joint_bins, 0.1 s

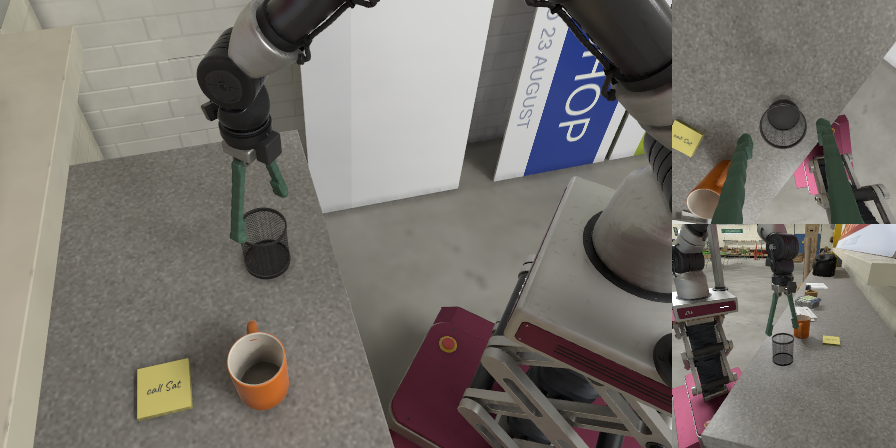R joints -25 42 -6 93 6 44 17, 566 203 912, 0 0 -100, 0 -100 0, 96. Torso joints 202. Camera 193 591 1516, 33 -55 -77, -86 -52 0

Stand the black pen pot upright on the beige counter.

128 130 128 128 128 126 128 255 128
